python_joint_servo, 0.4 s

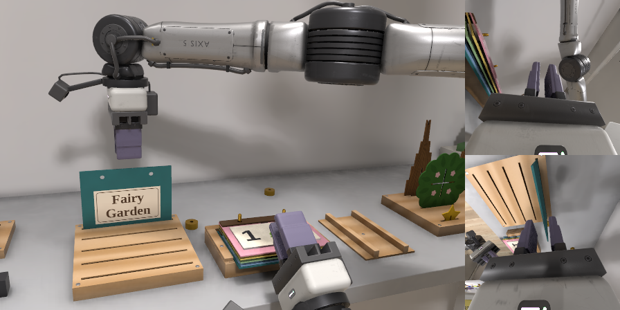R joints 89 -8 -85 18 -95 90 -28, 713 -37 157, 0 0 -100, 81 -59 0, 24. L joints -2 5 -39 108 10 22 82, 417 -42 105, 66 -48 57, -46 34 82, 13. Torso joints 360. Base. Camera 212 406 343, 53 -80 -28, -83 -56 4
right.servo_j([1.545, -0.143, -1.481, 0.308, -1.665, 1.574, -0.487])
right.gripper.move(0.024)
left.servo_j([-0.036, 0.085, -0.673, 1.883, 0.171, 0.380, 1.423])
left.gripper.move(0.013)
torso.move(0.360)
base.move(0.000, 0.000, 0.000)

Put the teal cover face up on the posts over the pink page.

right.servo_j([1.539, -0.182, -1.482, 0.225, -1.669, 1.560, -0.531])
left.servo_j([-0.035, 0.086, -0.673, 1.886, 0.171, 0.376, 1.422])
torso.move(0.359)
